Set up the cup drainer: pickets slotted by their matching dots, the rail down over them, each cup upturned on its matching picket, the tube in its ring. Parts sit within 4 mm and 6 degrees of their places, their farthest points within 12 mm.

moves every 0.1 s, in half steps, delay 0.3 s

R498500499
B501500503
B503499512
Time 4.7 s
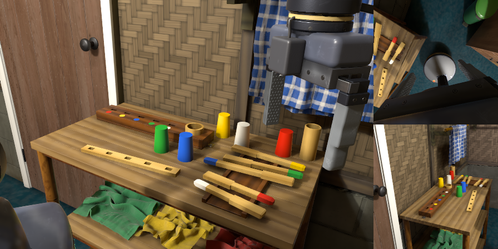C524 R533542333500600500530500405110e454457323

R500498500 B505499525
B508499536
B511498547
B513498556
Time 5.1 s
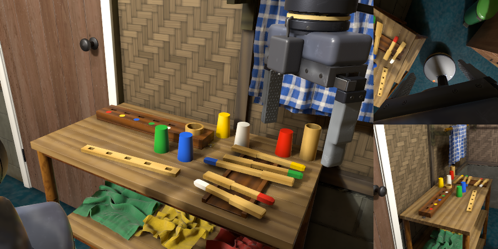C524 R533542336500600500533500406110e454457323

B515498564
B516498569
B517497575
B517497577
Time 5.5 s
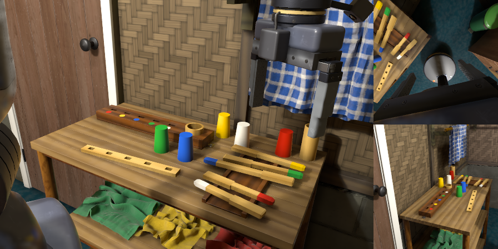C524 R534542354500600500547500412110e457457329

B518497577
B517498574
B516498570
B515498565
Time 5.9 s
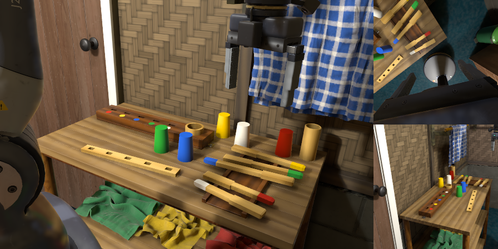C524 R529542381500600500566500425110e460457339

B513498557
B511498547
B508498538
B506499525
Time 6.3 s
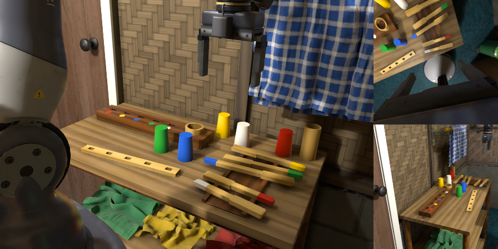C524 R520542404500600500580500440110e461457349

B503500514
hold
hold
hold
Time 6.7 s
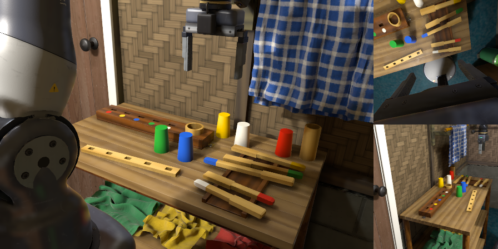C524 R514542415500600500585500448110e461457354

hold
R501508498500500500460
R502522494498498499460
R503542490493490499460
R507560485484478497460
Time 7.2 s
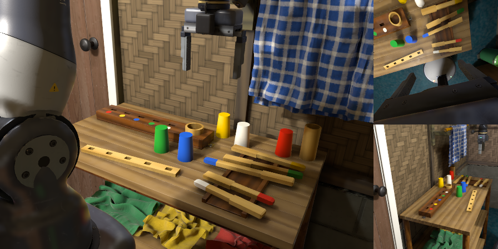C524 R514542415500600500586500448110e461457354

R511576481473462495460
R511584478461446493460
R514590478454438493460
R515592476451432490466
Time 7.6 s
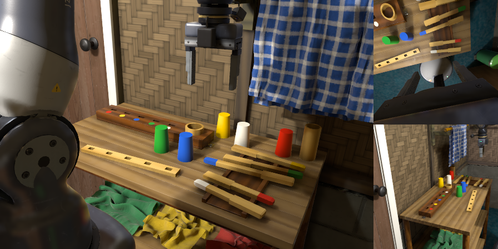C524 R514551413502600494590496456082e463458358

R517588477451432490500
R517586480452434491500
R517586483452434491500
R517584486454434490500
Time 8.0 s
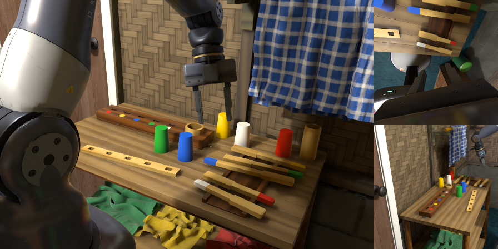C524 R517570408516592465599484504046e470465373

R515580489458442491500
R513576490465452494500
R509566492480470496500
R505558494490484497500
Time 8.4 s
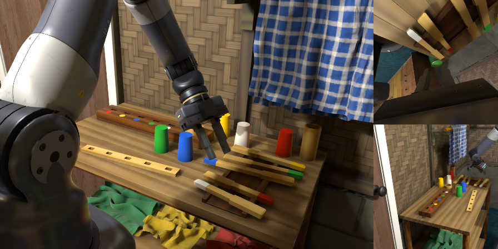C524 R521589404544574450582490556030e473476391

R503542497496492499500
R501524498
R500510497
hold
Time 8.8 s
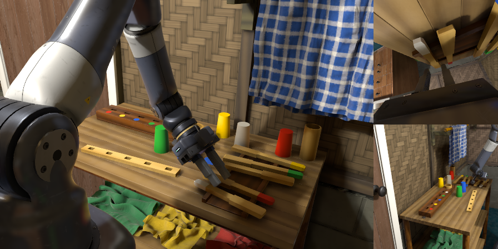C524 R523605403559563450565500576030e475489404

hold
hold
hold
hold
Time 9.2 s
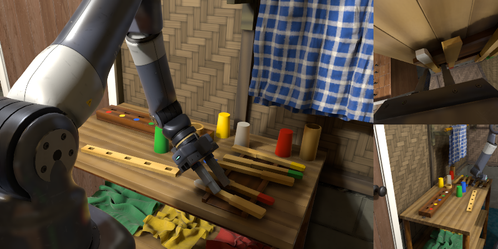C524 R523608403560563450564500577030e476492406

hold
R500498497
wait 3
R494504500
R489510501499502502500
R490514499
R494514498
R498512499
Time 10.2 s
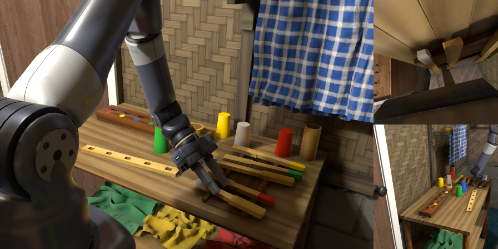C524 R522609403559563450564500577030e476492406

R501508498
R500504497500500503500
R500500497
R500498497500500500500
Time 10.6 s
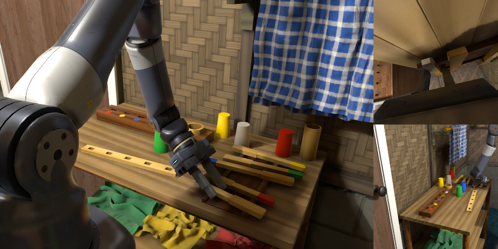C524 R521612403559563449565501576030e476495408

R501498498500500500477
hold
hold
hold
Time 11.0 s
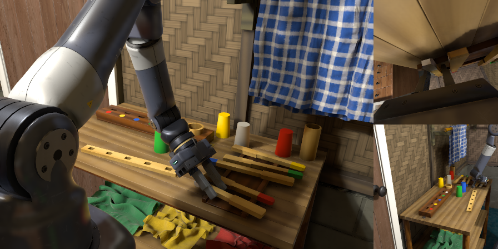C524 R521612403558564449565502576030e476495408

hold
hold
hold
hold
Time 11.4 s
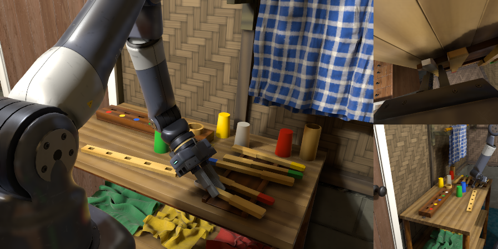C524 R521612403558564449565502576016e476495408

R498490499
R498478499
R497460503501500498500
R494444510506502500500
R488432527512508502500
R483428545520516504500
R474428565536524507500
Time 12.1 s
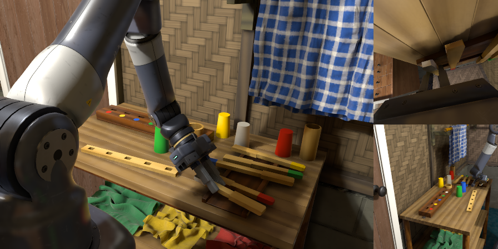C524 R521607403558564450565501576017e475491406

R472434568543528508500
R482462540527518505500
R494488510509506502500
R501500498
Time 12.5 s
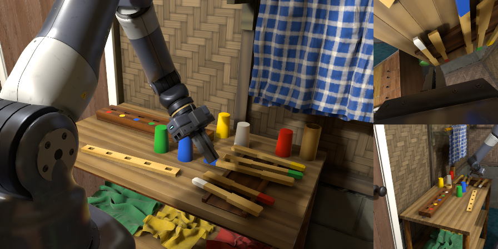C524 R517592413551573455573491568004e470479396

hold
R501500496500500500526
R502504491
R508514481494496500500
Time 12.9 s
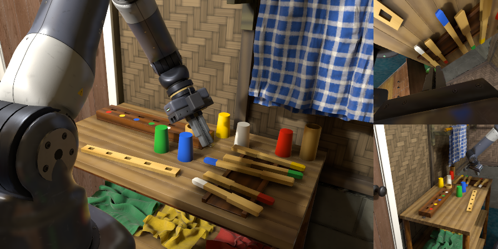C524 R515587419546580460578485560004e468475392

R516526466487488502500
R519536456482482503500
R523544451477478502500
R521546453476478501500
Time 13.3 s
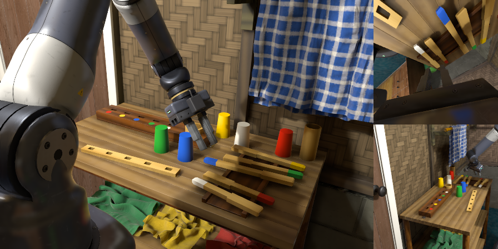C524 R516589417546579460578486561029e469476393

R518544460483484501500
R513534472492492501500
R507524482497496500500
R503512490
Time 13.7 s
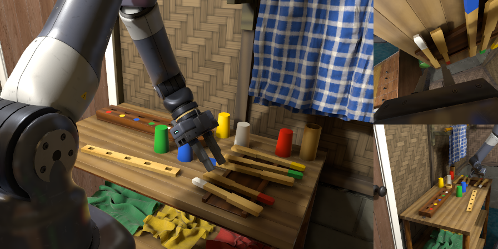C524 R520598407551573455568498574030e473481397

R501504496500500500500
hold
hold
R500510500
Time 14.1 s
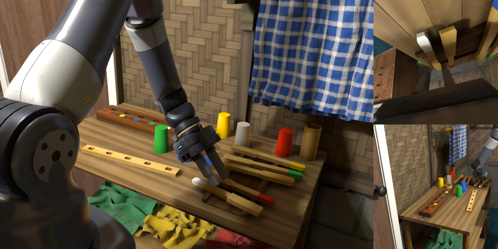C524 R522604403553572454564502576030e476485399

R500520500
R501528498
R501528498
R500524497
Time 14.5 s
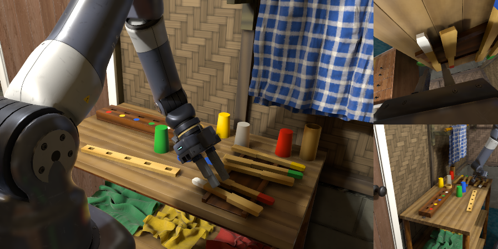C524 R522605403553572454565502576030e476486400

R498516499
R498508499
hold
hold
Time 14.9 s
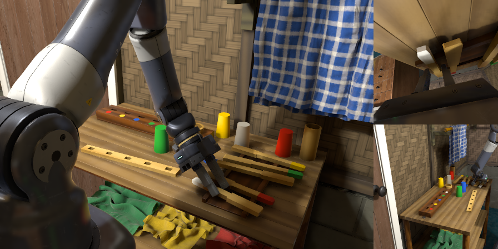C524 R522611403553571454565502576030e478490403

R501498498500500500477
hold
hold
hold
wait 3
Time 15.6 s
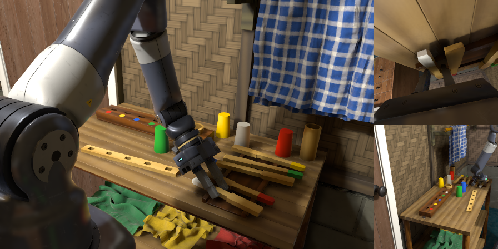C524 R522612403552571454565502576030e478491404

hold
hold
hold
R500490497
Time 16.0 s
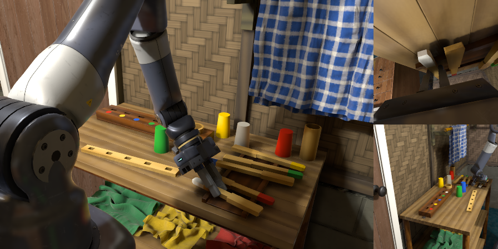C524 R522612403553571454565502576016e478491404

R498478499
R497460503501502498500
R495444512505502497500
R490434528514506496500
R483430548525510492500
R477426567542516488500
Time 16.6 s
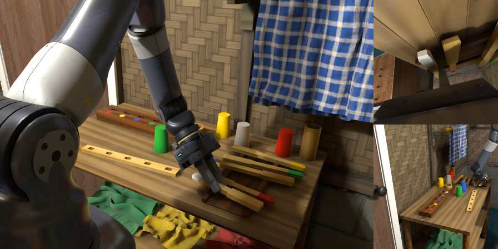C524 R522607404553571454565501576016e477487402

R473426579557522485500
R471428588566528487500
R471432593570530491500
R467436598572530498500
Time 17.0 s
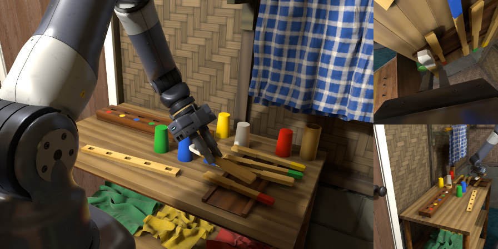C524 R519592414554576464570483569016e469476393

R465438601571530502500
R464442605570532507500
R462448607571532512500
R460454610571530518500
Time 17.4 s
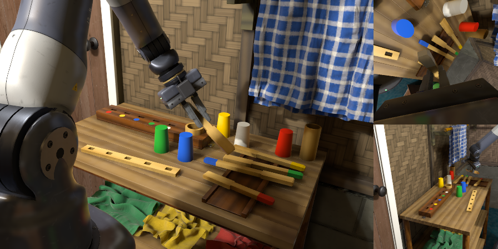C524 R512577435555583494580450534016e461468383

R460462610567528523500
R460476610563526527500
R458490609559522529500
R462510598549518528500
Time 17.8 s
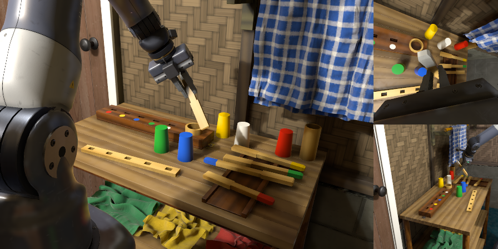C524 R504566459550583526586452485016e457465379

R470528582539514525500
R477542562527508518500
R484548541515504510500
R489550525508502506500
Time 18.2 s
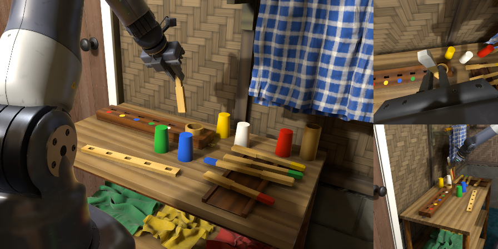C524 R495563482541575552588483455016e457469386

R494544516
R498532509503500500500
R499520504
R498508499
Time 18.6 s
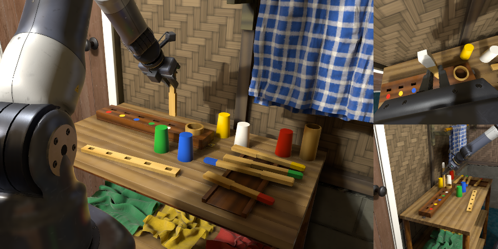C524 R491573493536571560586499449016e457476396

hold
hold
hold
hold
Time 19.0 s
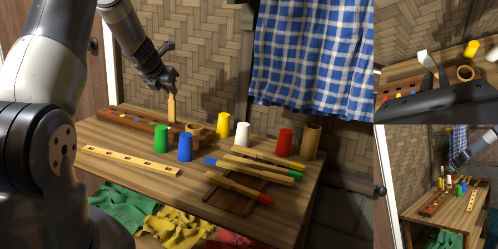C524 R490578495536571561586499449016e458479399

hold
hold
R503498497
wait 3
R500502497
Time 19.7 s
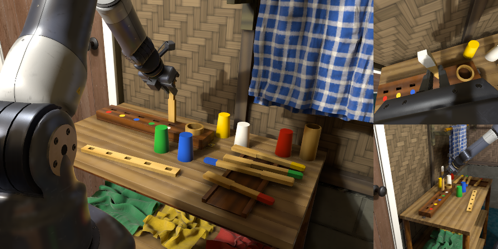C524 R490578495536571561586499449016e458479399

R500508494499500502500
R500512494
R501514496
R501520498
R501524498
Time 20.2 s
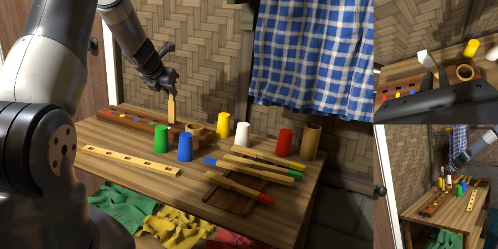C524 R490580494536571560586500449016e458479399

R500528497
R500530497
R500528497
R500522497
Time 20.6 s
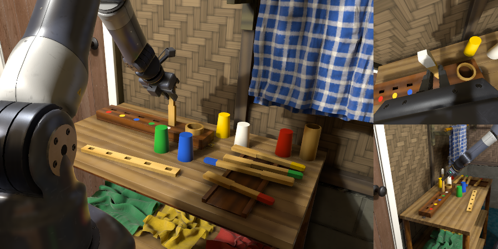C524 R490584494536571561586500449016e458481401

R500514497
hold
hold
R501498498500500500500
